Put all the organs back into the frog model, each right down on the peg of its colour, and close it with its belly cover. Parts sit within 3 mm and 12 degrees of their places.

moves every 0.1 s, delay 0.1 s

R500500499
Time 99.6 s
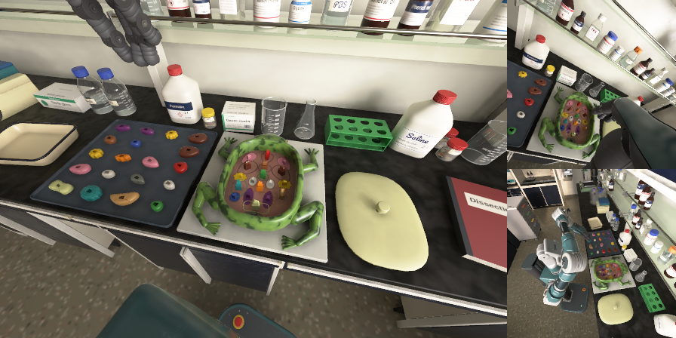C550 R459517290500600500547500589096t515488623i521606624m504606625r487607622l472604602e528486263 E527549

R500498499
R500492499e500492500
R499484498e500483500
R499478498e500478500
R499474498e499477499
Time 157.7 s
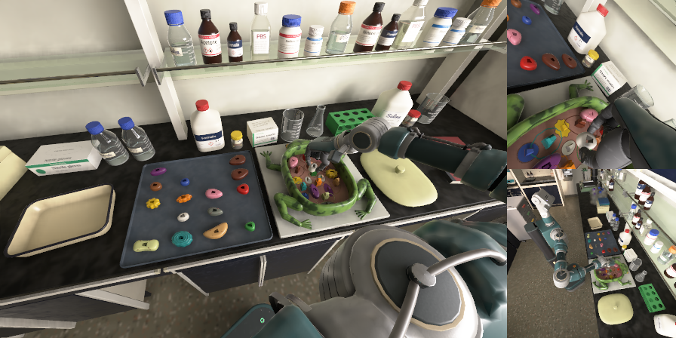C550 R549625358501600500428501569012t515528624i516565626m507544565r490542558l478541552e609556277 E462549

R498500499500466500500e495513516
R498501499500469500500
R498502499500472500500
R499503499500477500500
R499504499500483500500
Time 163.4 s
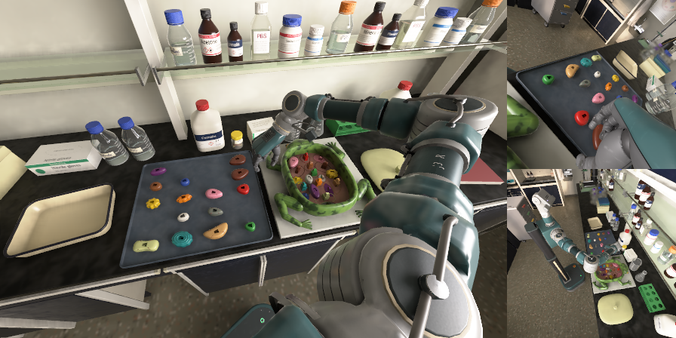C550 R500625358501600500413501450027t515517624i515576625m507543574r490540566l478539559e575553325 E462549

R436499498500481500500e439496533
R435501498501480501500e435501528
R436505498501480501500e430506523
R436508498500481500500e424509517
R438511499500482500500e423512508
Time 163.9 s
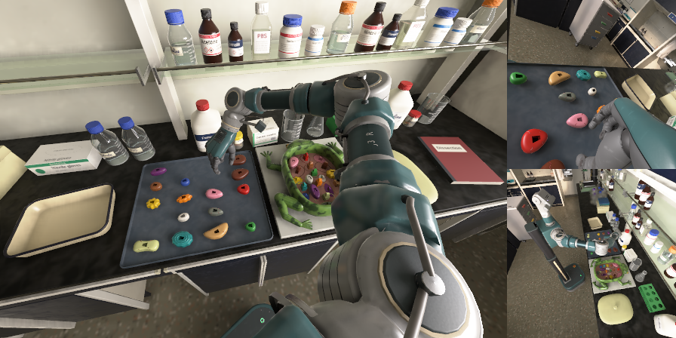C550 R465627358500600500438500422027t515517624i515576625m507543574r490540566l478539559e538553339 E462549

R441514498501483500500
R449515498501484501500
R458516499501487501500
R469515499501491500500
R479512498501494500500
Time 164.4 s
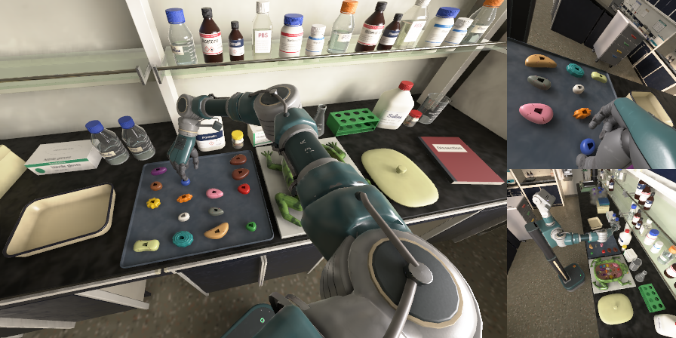C550 R438635358500600500462500407027t515517624i515576625m507543574r490540566l478539559e504563336 E462549

R488509499501496500500
R496506499
R500503499
hold
hold
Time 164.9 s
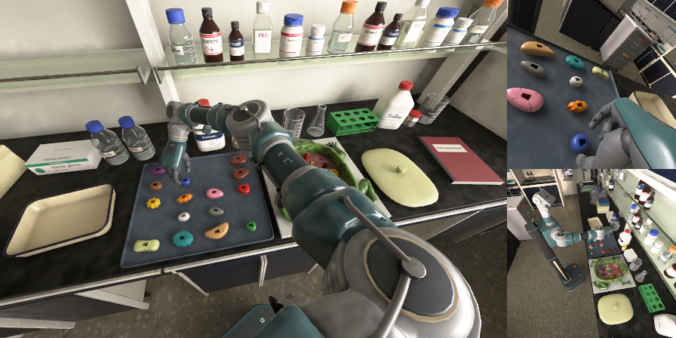C550 R433639358500600500467501406027t515517624i515576625m507543574r490540566l478539559e497566333 E462549

hold
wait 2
R501499497
hold
R501499497
hold
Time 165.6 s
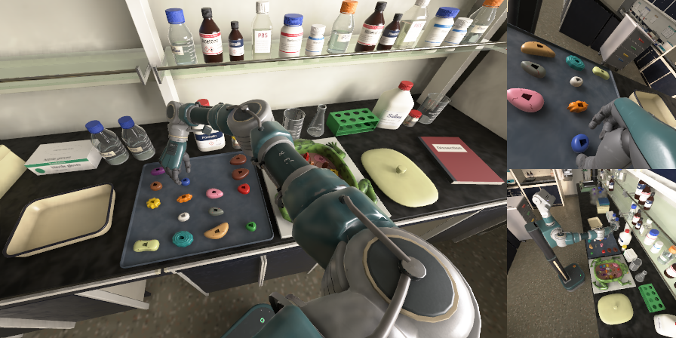C550 R433639358500600501467501406027t515517624i515576625m507543574r490540566l478539559e498566334 E462549

hold
R500503499
R501508499
R501511498499500500500
R500511498t500504500i500497500
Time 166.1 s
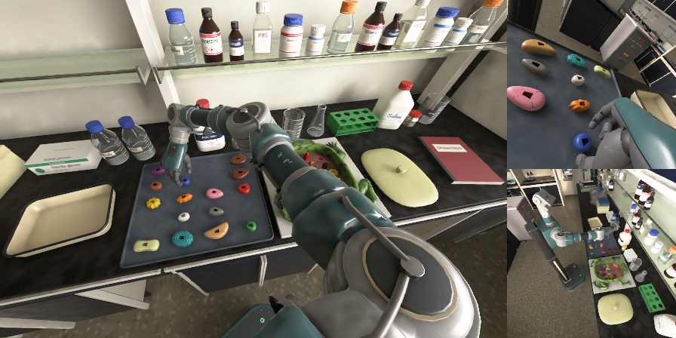C550 R433642358500600500467500406027t515517624i515576625m507543574r490540566l478539559e496568333 E462549

R500510498t500505500r500500499
R501507498t500508499i500494499m500500498r500500497l501501498
R501503498t500501500i500499500m500500501r501500500l501500500
Rt500504499i500495499m500500499r500500499l501500500
Rt500498500i500501500m499500502r500500502l500500501
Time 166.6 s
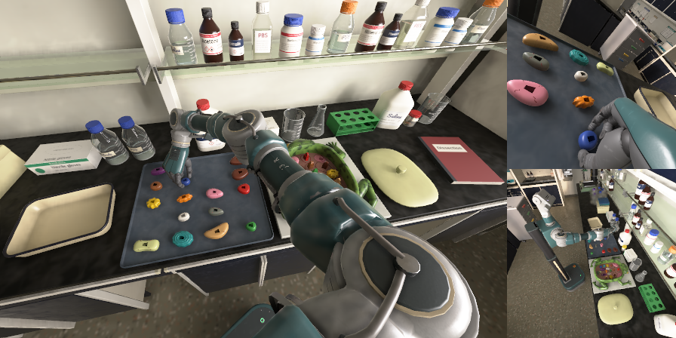C550 R433645358500600500467500406017t515524624i515570625m507543573r490540565l479539559e495571331 E462549

Rt500501500i500499500l500500501
Rt500503501i500497501r500500501
Ri500497500
Rt500504500i500496500
Rt500502499
Rt500505499i500494499m500500497r500500497l500501498
Rt500505499l501500497
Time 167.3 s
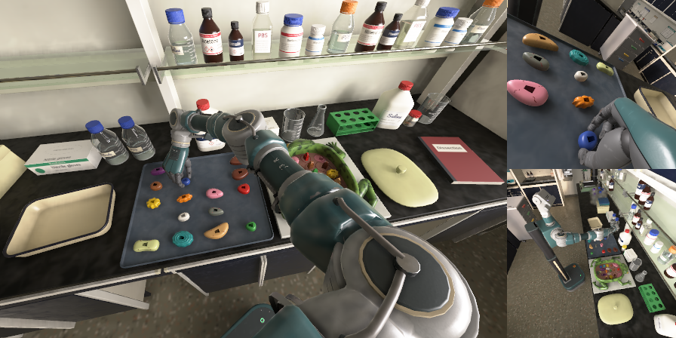C550 R433645358500600500467500406015t515526624i516569626m506543574r490540566l479539560e495571331 E462549

Rt500506499i500493499m501500497r500500497
Rt500507499m501500497r500500497l500500498
Rm500500497r500500497l500500498
Ri501494498m500500497l500500498
Ri501493498m500500497r500501498l500501498
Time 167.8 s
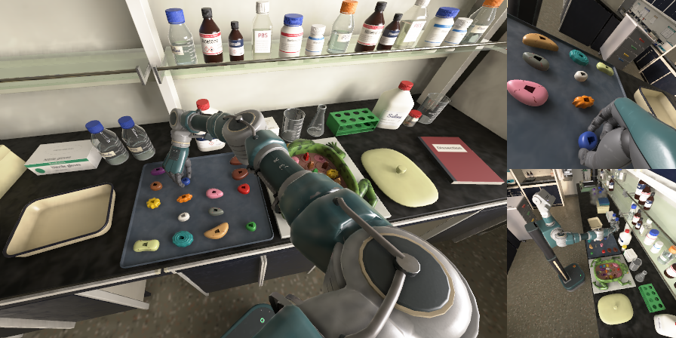C550 R433645358500600500467500406015t515526625i515568626m507543569r490540561l479539556e495571332 E462549

R500497498
R500493498m500501498r500501498l500501499e498494500
R501486498e502489502
R502480498
R506476496500503500500
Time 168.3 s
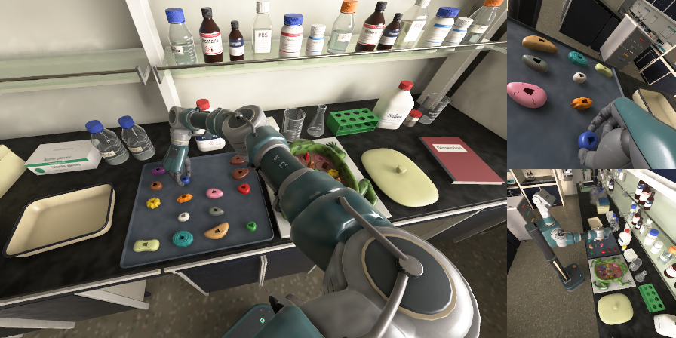C550 R433641358500600500467500406015t515526625i515568625m507544566r490541559l478540554e497567333 E462549

R513474496500507500500
R523472495500512500500
R531472493500517500500
R541478492500523501500e572477509
R549485490500528501500e579479500
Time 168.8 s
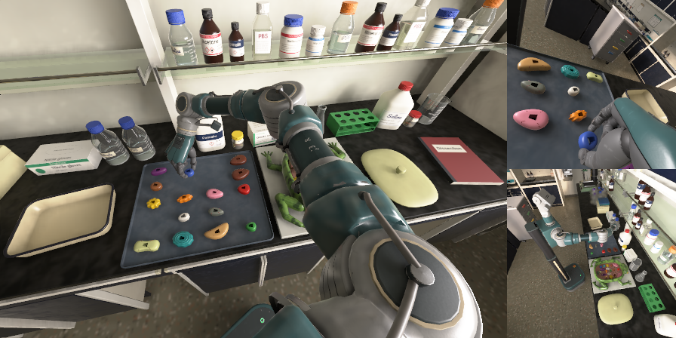C550 R445628356500600501447501415015t515526625i515568625m507544566r490541559l478540554e527554340 E462549

R555491488499531500500e582484491
R559495487499533500500
R560498487499534500500
R560498487500534500500
R560499487499534500500
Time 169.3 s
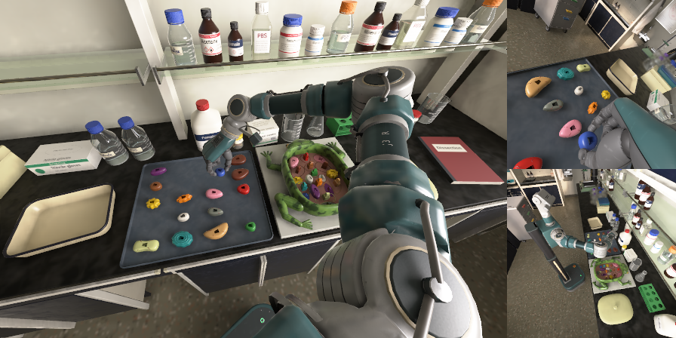C550 R476624351500600501408500461015t515526625i515568625m507544566r490541559l478540554e571550328 E462549

R559500487499534500500
R560500488499534500500
R560500488500534499500
R560500489500535499500
R559500489500535499500
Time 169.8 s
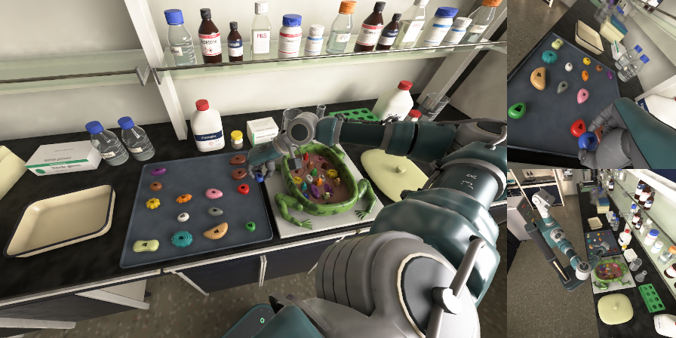C550 R508624345500600501403500525015t515526625i515568625m507544566r490541559l478540554e602561295 E462549

R557501490499532499500
R552502491499529499500
R543504493500525499500
R534505494500520499500e506507460
R524505496500514500500e503506471
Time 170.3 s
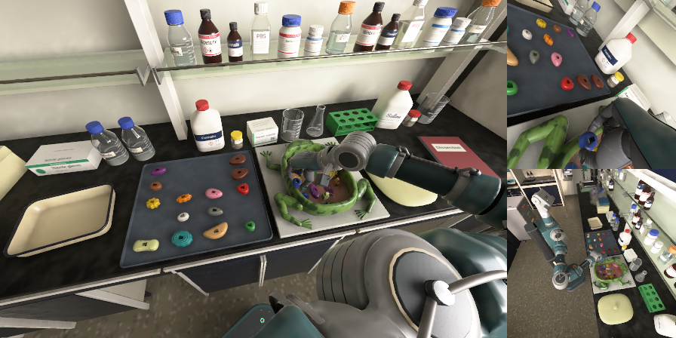C550 R536625341501600501430500572015t515526625i515568625m507544566r490541559l478540554e611565265 E462549

R515507497500509500500
R507515498
R501521500500501499500
R499520500
R499514500e499506502
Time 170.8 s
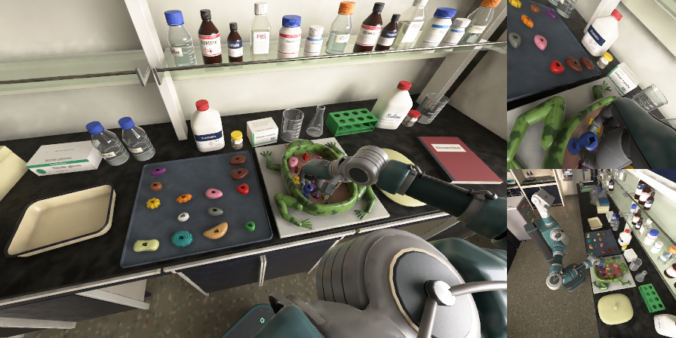C550 R542633340501600501439500579015t515526625i515568625m507544566r490541559l478540554e611567261 E462549

R498507499e499505501
hold
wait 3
R499500500
R498500501
R498500501
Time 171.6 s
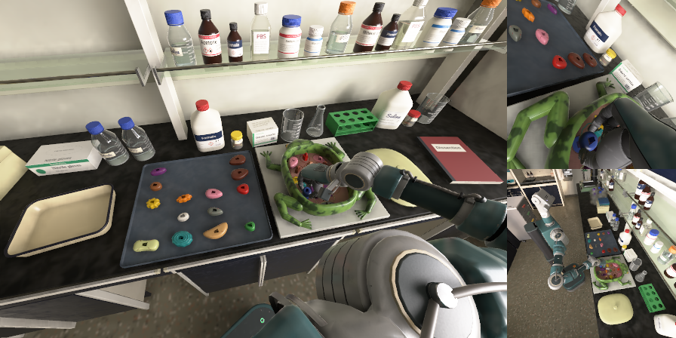C550 R542636340501600501439500579015t515526625i515568625m507544566r490541559l478540554e611568262 E462549

hold
R499500500t500508498i501494499m500500499r499501499l500501499
hold
hold
R499502499500501500500
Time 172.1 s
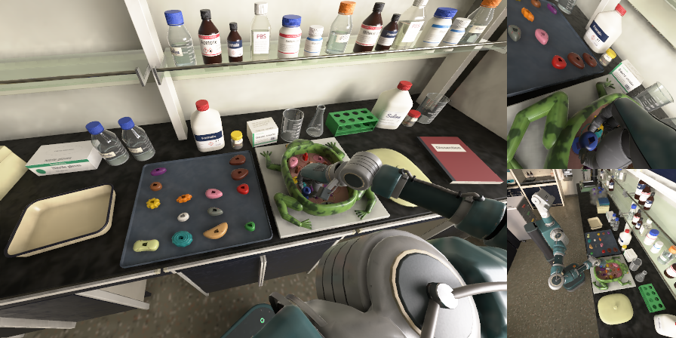C550 R542636340501600501439500579015t515527624i515568626m507544565r490542558l478541553e611568262 E462549

R499504499500502500500
R499505499500502500500
R499505499
R499505500
R499505500
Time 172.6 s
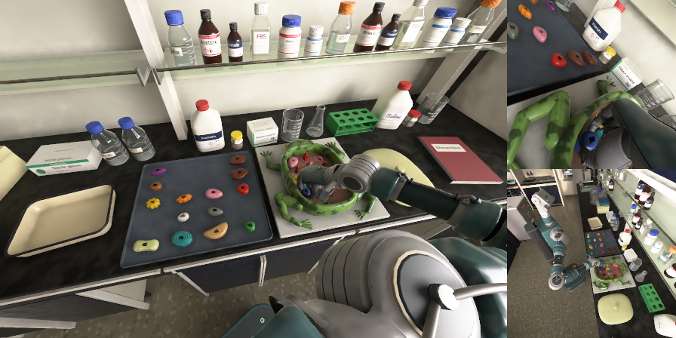C550 R542638340501600501441500581015t515527624i515569626m507544565r490542558l478541553e610569262 E462549

R499505499
R499505499
R499506500
R499505500
hold
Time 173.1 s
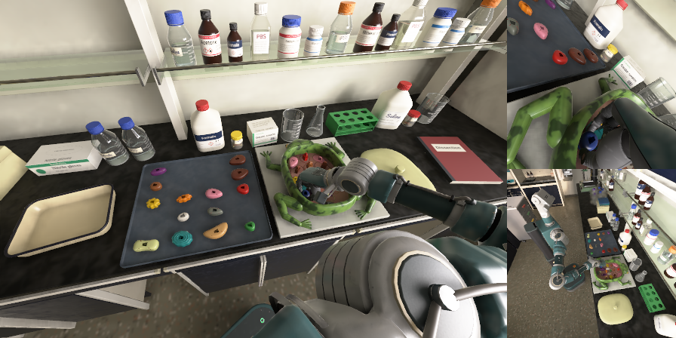C550 R542641340501600501441500581015t515526624i515568626m507544565r490542558l478541553e610570263 E462549

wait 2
Rt500504499i500496499
Rt500501500i500499500
Rt500499500i500501500
Rt500499500i500502500
R499500500t500498500i500502500
Rt500497500i500503500
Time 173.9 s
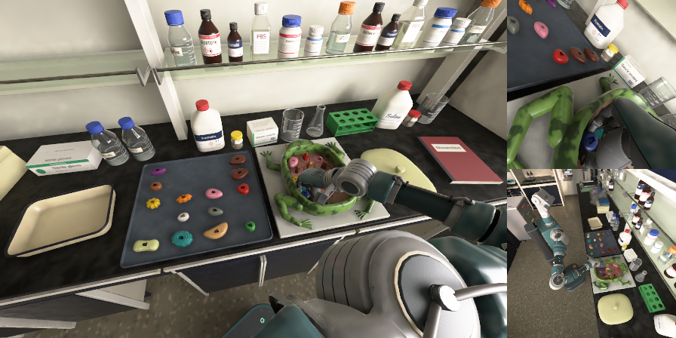C550 R542642340501600501441500581018t515524625i515570626m507544565r490542558l478541553e610570263 E462549

Rt500496500i500503500
Rm500500501r500500501l500500501
Rm500499505r500499504l500500502
Rm500500506r500499504l501498505
R499498499m500500506r500500504
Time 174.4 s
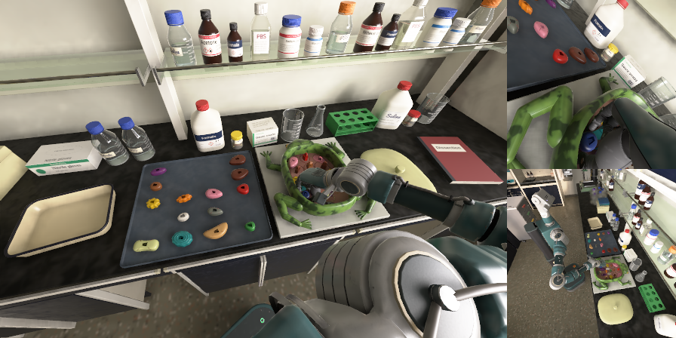C550 R542642340501600501441500581023t515520625i515573626m507544569r490541561l478541555e610570263 E462549

R499494499m500500504r500501503l500499502
R499488499m500500503r500500502l500500502
R499482499r500500502e501498495
R499477499
R499474499r500499501
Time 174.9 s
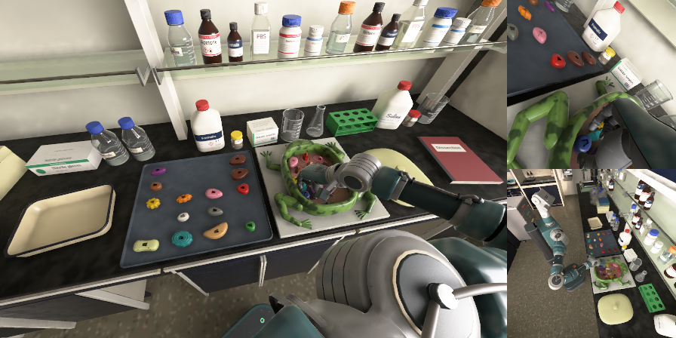C550 R542634340501600501441500581023t515520625i515573626m507544574r490541565l478540559e611568261 E462549

R497476500t500496500i500504500r500499501l501499501
R491483501t500494500i500506500
R483489501500501500500i500505500
R473493502e497506522
R463497503500501500500e494507534
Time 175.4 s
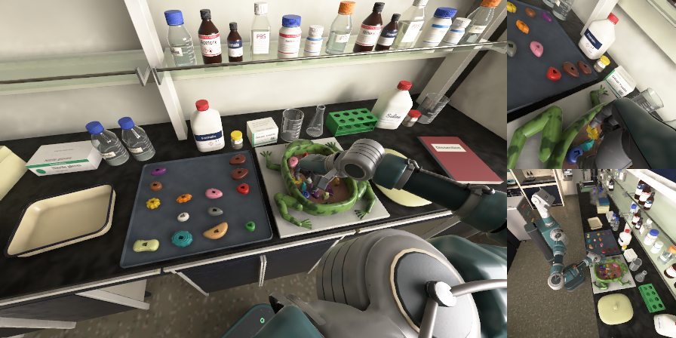C550 R535625341501600501442500581031t515515625i515579626m507544574r490540566l479539560e610567266 E462549

R454499505500502500500e490502548
R447499505500502500500e484492561
R443499506500502500500e475475573
R440500505500503500500e464466579
R438500504500503500500
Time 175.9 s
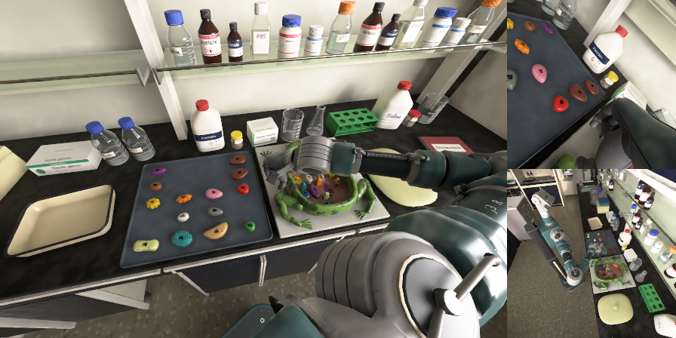C550 R507625344501600501445500584032t515515625i515579626m507544574r490540566l479539560e598559301 E462549

R437500504500503500500
R438500505500503500500
R439499505500502500500
R439499504500502501500
R439499504500503501500
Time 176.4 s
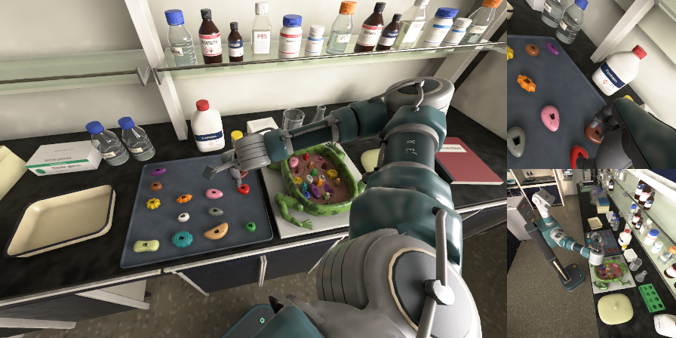C550 R474625347501600501449500586032t515515625i515579626m507544574r490540566l479539560e565550332 E462549

R439501504500503500500
R439503504500502500500
R439505505501502501500
R440507505501503501500e439503506
R440510504501503500500
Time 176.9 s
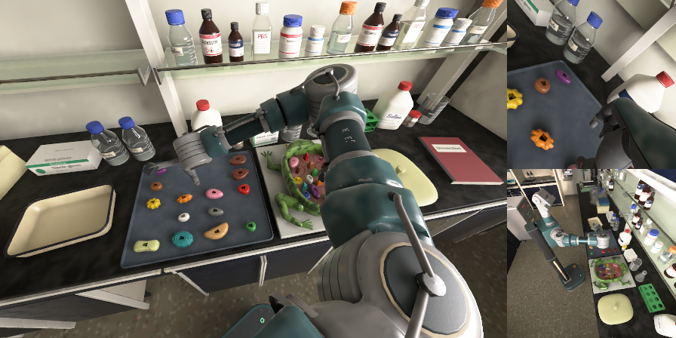C550 R440628350501600501454500589032t515515625i515579626m507544574r490540566l479539560e529551340 E462549

R442511504501502500500
R446513504500502500500
R452513505500502501500
R460513504501502501500e458511488
R470512502e467509489
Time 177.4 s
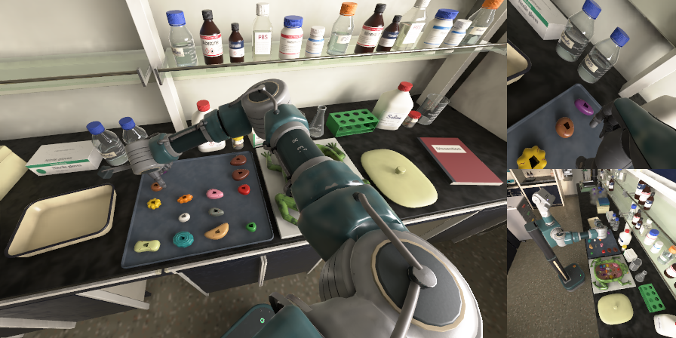C550 R412636353501600500458500591032t515515625i515579626m507544574r490540566l479539560e501558336 E462549

R479509502
R489507501
R496503500
R499503499
R500501499
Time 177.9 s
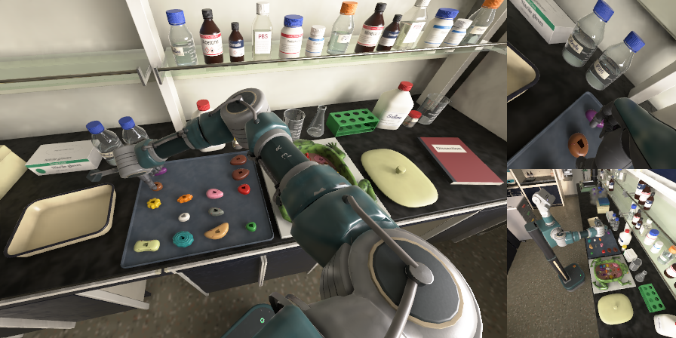C550 R406639354501600501458500591032t515515625i515579626m507544574r490540566l479539560e495560333 E462549

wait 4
R501499498
hold
hold
hold
R500504498
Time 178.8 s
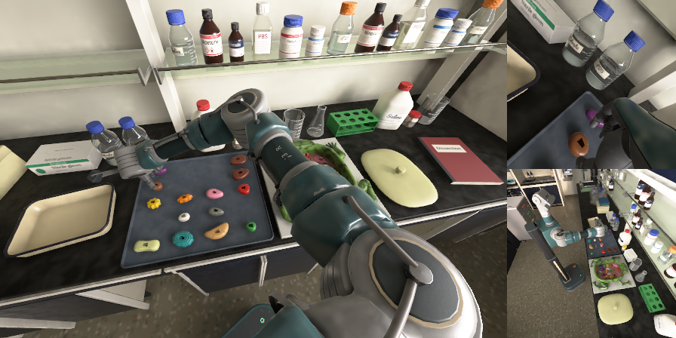C550 R407639354501600501458499591032t515515625i515579626m507544574r490540566l479539560e495560333 E462549

R500508498
R500511498
R500512498t500504500i500497500
R500511498t500505500
R500508498t501509499i501493499m500500498r500500498l500501498
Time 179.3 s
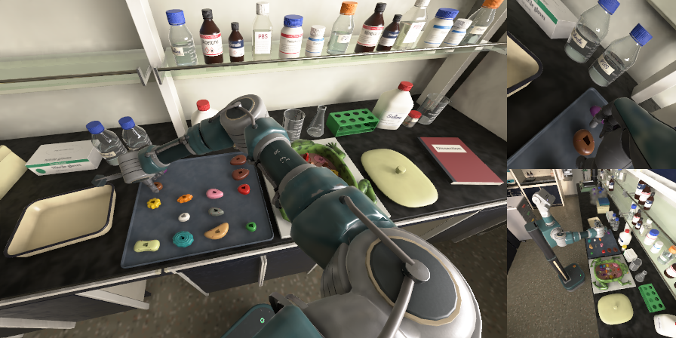C550 R407645353501600501458500591028t515517625i515577626m507544574r490540566l479539560e495564333 E462549

R500504499t500502500i500498500m499500500r500500501l500501500
Rt500499500r500500501
Rl500500501
Rt500502500i500497500m500500501
Rt500505500i500494500
hold
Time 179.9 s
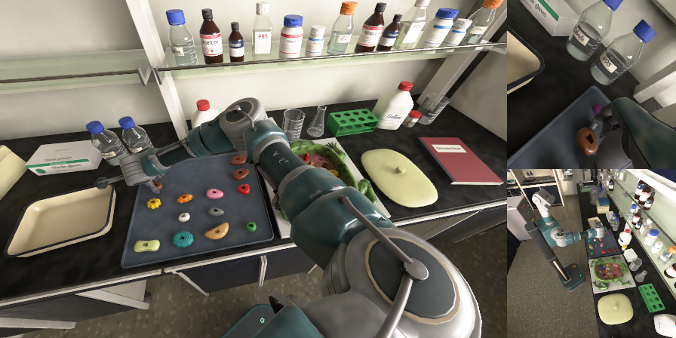C550 R407646353501600501458499591023t515520624i515574626m506544574r490540566l478539560e494564333 E462549

Rt500505500i500494500
Rt500503499i500496499r500500499
Rt501506498i501493498m500500497r500500497l501500497
hold
Rt501508499i501492499m500500497r500500497
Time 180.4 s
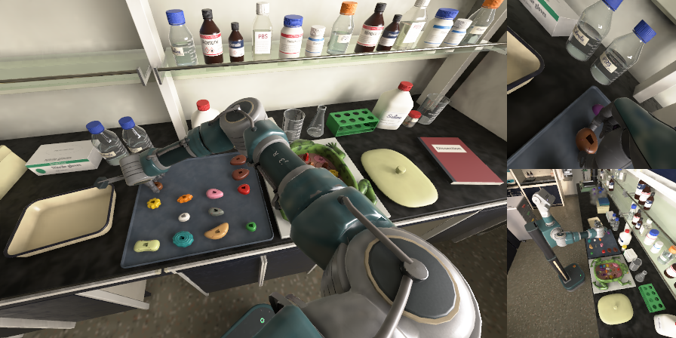C550 R407646353501600501458499591020t515522624i516570625m506544573r490540564l479539558e494564333 E462549

Ri500493499m500500497r500500497l500500498
Rm500500497l500500498
Rm500500497r500500497l500500498
Rm500500497l500501498
R500496498
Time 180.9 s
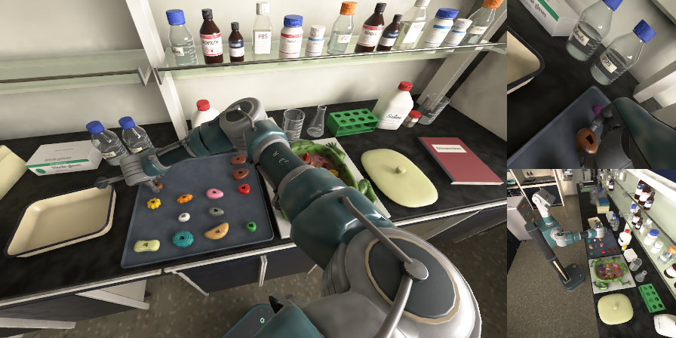C550 R407646353501600501458499591019t515523624i515570626m506544568r490540560l479540555e494564333 E462549

R500493498m500501498r500501499l500501498
R500487499
R502482499
R506476499t500508499r500501499e506484504
R513473501500499499500
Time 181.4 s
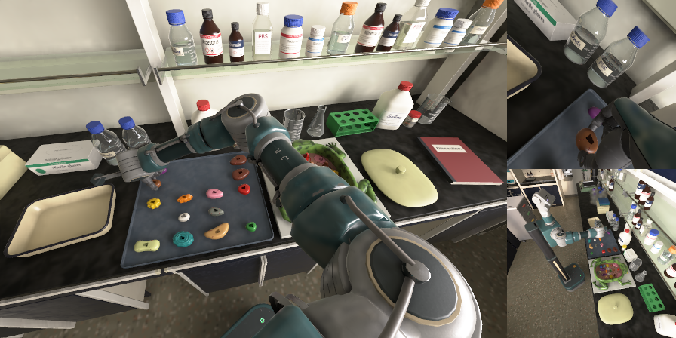C550 R407640353501600501458499591020t515523624i515570626m506545565r490541559l478541553e497560334 E462549

R524472502
R534474503500498500500
R544479505
R552486506499498500500e554487509
R559491507499497500500e558488505
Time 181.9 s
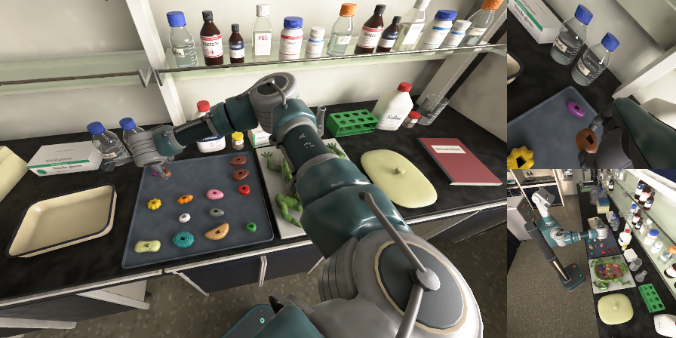C550 R425627356501600501456499590020t515523625i515570626m506545565r490542558l478541552e518552340 E462549

R563495508500497500500
R565497508500497500500
R565499508500497499500e567500490
R564500508500497499500e566500484
R564500508500497500500e566502477
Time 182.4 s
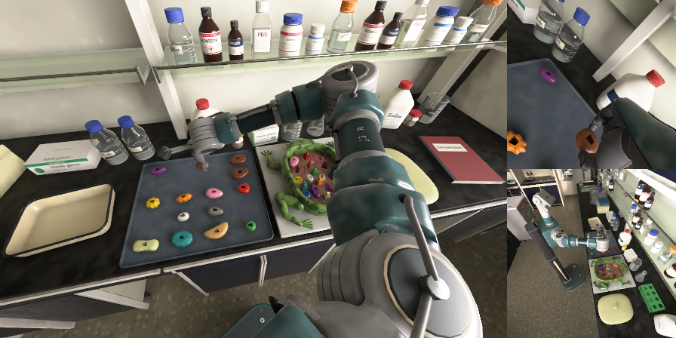C550 R459624361501600501451500587020t515523625i515570626m506545565r490542558l478541552e554549336 E462549

R565500508500497500500e565506471
R564499508500497500500
R564500508500497500500
R565501508
R565499509500498500500
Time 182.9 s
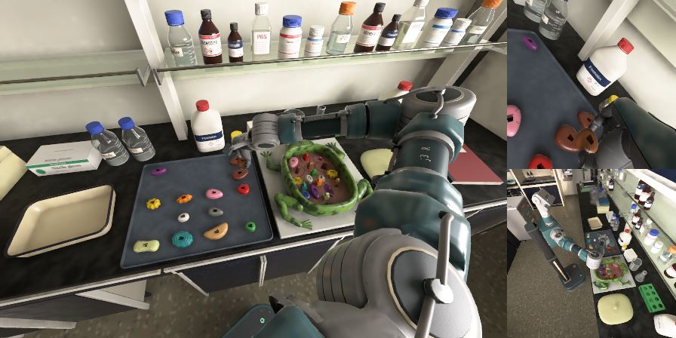C550 R495625366500600501446499584020t515523625i515570626m506545565r490542558l478541552e587554316 E462549

R564499509500497499500
R564499509500497499500e532514455
R564500508500497500500e527513457
R561501508500497500500e520511463
R556501507501497499500e514508470
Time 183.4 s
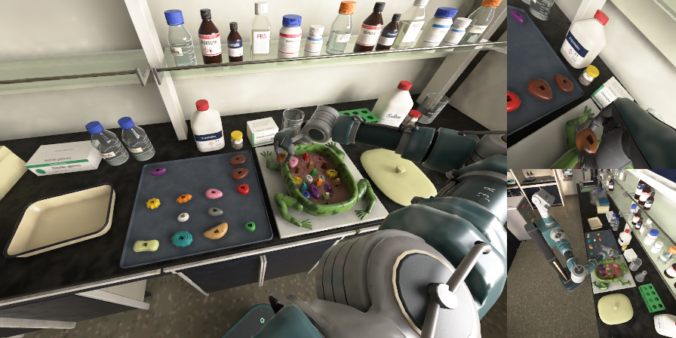C550 R530625371500600500442500581020t515523625i515570626m506545565r490542558l478541552e603560293 E462549

R546502506501497499500
R537504505
R526505503
R517505502500499500500
R508507500
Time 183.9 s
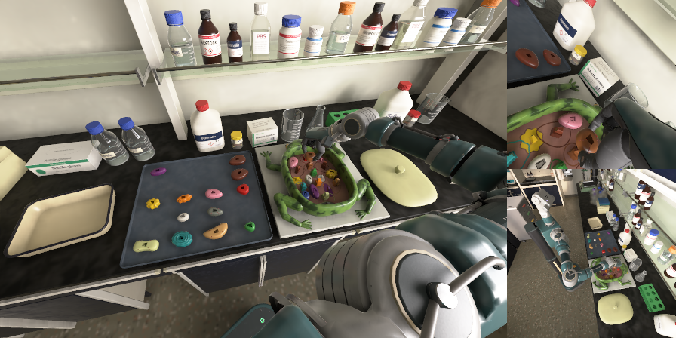C550 R551627374500600500439500579020t515523625i515570626m506545565r490542558l478541552e606562285 E462549

R502509499
R499508499
R499506499
hold
hold
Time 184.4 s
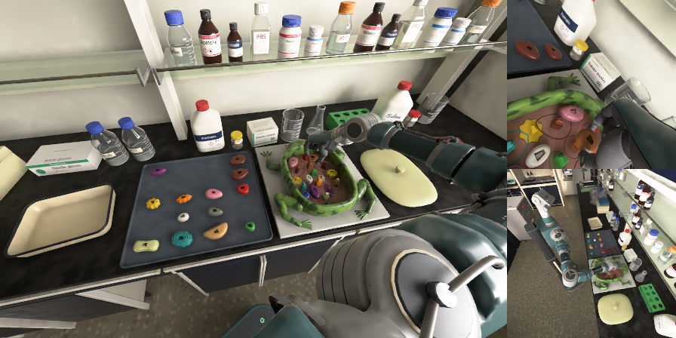C550 R553631374500600500439500579020t515523625i515570626m506545565r490542558l478541552e606562286 E462549

hold
hold
R499500499
R498500499
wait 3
R499501498500501500500
R500504498
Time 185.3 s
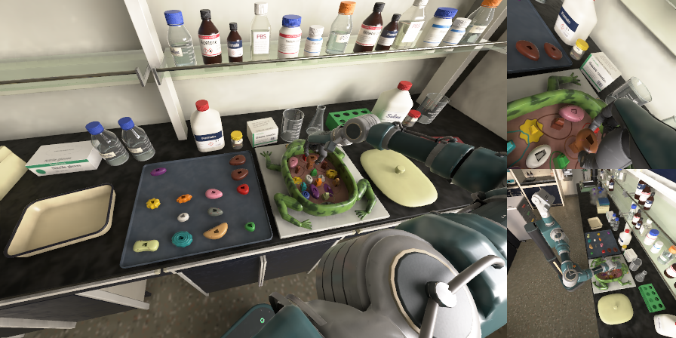C550 R552632374500600500439500579020t515523625i515570626m506545565r490542558l478541552e606562286 E462549

R500505498500501500500
R499504499
R499504499
R499504499
R499505499
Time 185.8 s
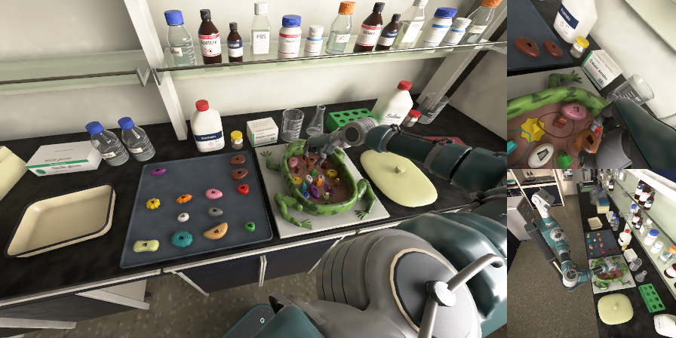C550 R552634374500600500440500580020t515523625i515570626m506545565r490542558l478541552e606562286 E462549

R499505499
R499504499e499503502
R499503499e499503502
Re499501502
hold
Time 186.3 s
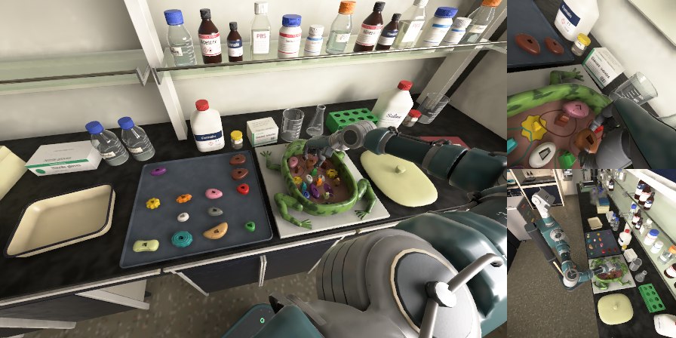C550 R552637374500600500440500580020t515523625i515570626m506545565r490542558l478541552e605562287 E462549

hold
hold
Rt500504499i501496499
Rt499500500i500499500
Rt500499500i500501500
Rt500498500i500502500
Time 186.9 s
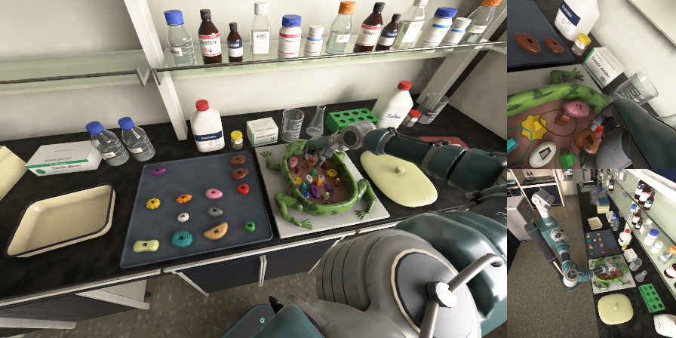C550 R552637374500600500440500580021t514522625i515571626m506545565r490542558l478541552e605562287 E462549

Rt501498500i500502500
Rt500497500i500503500
Rt500496500i500504500m500499503r500500502l500499502
Rt500497500m500499505r500499505l501498503
Rt501499500m500499507r500500504l501499505
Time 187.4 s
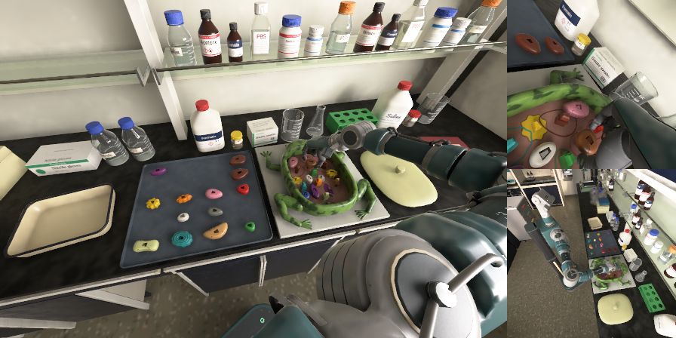C550 R552637374500600500440500580027t514518625i515576626m506544567r490542559l478540554e605562287 E462549

Rr500500503
R499497499m500500503r500500502l500500503
R500493499m500500502r500500502
R500487498l500500502
R499480498r500499502
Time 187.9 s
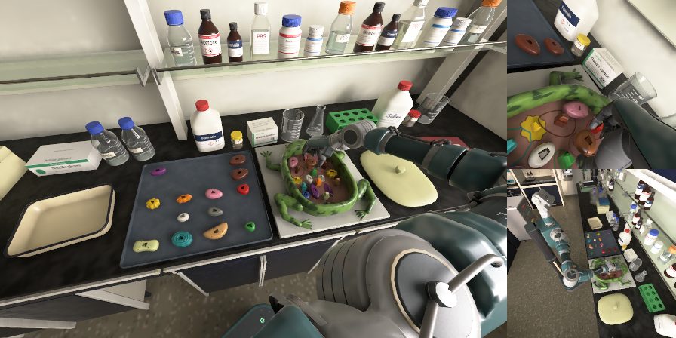C550 R553635374500600500440500580028t515517625i515577626m506543574r490541564l479539559e606562286 E462549

R499477498
R500479499
R497485498500501500500t500495500i500505500e501502497
R491493496500504500500e500501500
R483497494500508500500e499499503
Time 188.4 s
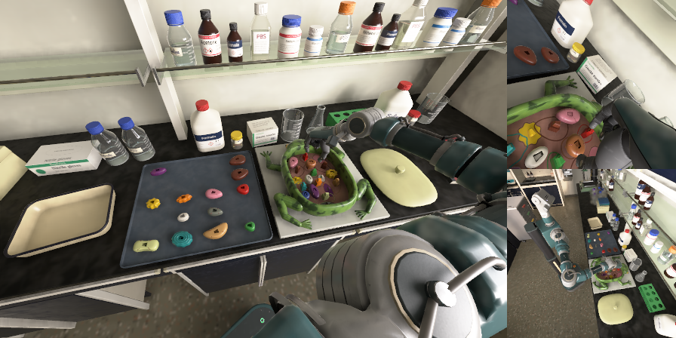C550 R552625374500600500441500581031t515515625i515579626m506543574r490540566l479539560e607562284 E462549

R474499490500512500500i500501500e498500505
R465500487500516500500
R458500484500519500500
R452501482499522500500
R448500481499525500500
